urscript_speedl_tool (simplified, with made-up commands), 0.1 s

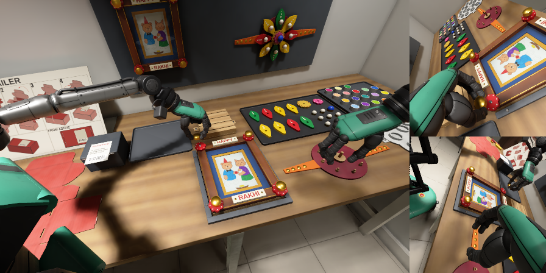R 313 358 287, 0 100 0, -99 0 10, 35, tips 15 22 124, 24 72 125, 7 72 125, -10 40 66, -21 39 60. L -56 391 438, 0 100 1, -97 0 -25, 20, tips 15 -29 125, 24 -62 125, 7 -65 125, -10 -42 57, -22 -41 52. Base. Head 30 35. Camera 480, -5 67 74, 100 7 0

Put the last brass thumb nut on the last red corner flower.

right: speedl(in_tool([0.000, 0.000, 0.000, 0.00, 0.00, 0.00]), a=5)
right: rq_move(161)
right: set_thumb([0.000, 0.000, 0.000])
right: set_index([0.000, 0.000, 0.000])
right: set_middle([0.000, 0.000, 0.000])
right: set_ring([0.000, 0.000, 0.000])
right: set_little([0.000, 0.000, 0.000])
left: speedl(in_tool([0.006, -0.015, 0.046, 0.01, 0.00, 0.06]), a=5)
left: rq_move(243)
left: set_thumb([-0.002, -0.011, -0.003])
left: set_index([0.000, 0.000, 0.000])
left: set_middle([0.000, 0.000, 0.000])
left: set_ring([0.000, 0.000, 0.000])
left: set_little([0.000, 0.000, 0.000])
set_base([0.000, 0.000, 0.00])
set_head([0.00, 0.00])
